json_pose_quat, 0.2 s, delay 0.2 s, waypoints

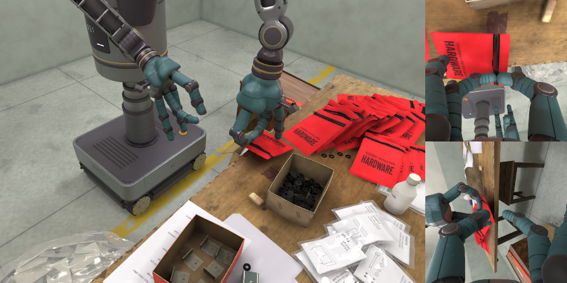R 194 610 89, -3 88 -47, 1 -47 -88, 29, tips 0 -30 232, 37 164 207, 0 28 235, -37 164 206. L 160 814 64, 11 -1 -99, 99 -5 12, 0, tips 0 16 209, 37 -125 232, 0 -12 211, -37 -125 233. Camera 824 1183 691, -60 -47 -65, -65 76 5
{"right": {"position": [0.194, 0.610, 0.089], "rotation": [0.515, -0.857, -0.013, 0.009], "gripper": 0.029, "thumb": [0.000, -0.030, 0.232], "index": [0.037, 0.164, 0.207], "middle": [0.000, 0.028, 0.235], "ring": [-0.037, 0.164, 0.206]}, "left": {"position": [0.160, 0.814, 0.064], "rotation": [0.042, 0.724, 0.688, 0.039], "gripper": 0.000, "thumb": [0.000, 0.016, 0.209], "index": [0.037, -0.125, 0.232], "middle": [0.000, -0.012, 0.211], "ring": [-0.037, -0.125, 0.233]}}

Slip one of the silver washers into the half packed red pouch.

{"right": {"position": [0.195, 0.610, 0.089], "rotation": [0.516, -0.857, -0.015, 0.009], "gripper": 0.030, "thumb": [0.000, -0.030, 0.231], "middle": [0.000, 0.028, 0.234]}, "left": {"position": [0.171, 0.813, 0.020], "rotation": [-0.047, 0.777, 0.627, -0.037], "thumb": [0.000, 0.012, 0.206], "middle": [0.000, -0.005, 0.208], "ring": [-0.037, -0.124, 0.233]}}
